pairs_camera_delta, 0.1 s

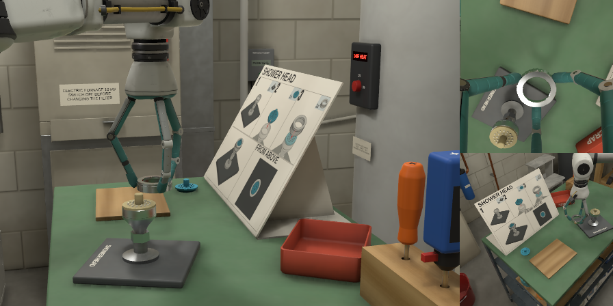R -128 48 1032, 0 98 21, 100 1 -6, 52, tips 0 -32 199, 28 17 199, -29 17 199. Camera 1212, 0 -98 -22

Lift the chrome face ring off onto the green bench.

position x=+2 y=+26 z=+24 rotation rx=+0.3 ry=+10.8 rz=+2.1 grip=-15 thumb thumb_x=+0 thumb_y=+19 thumb_z=-4 index index_x=-26 index_y=-14 index_z=-8 middle middle_x=+25 middle_y=-15 middle_z=-8
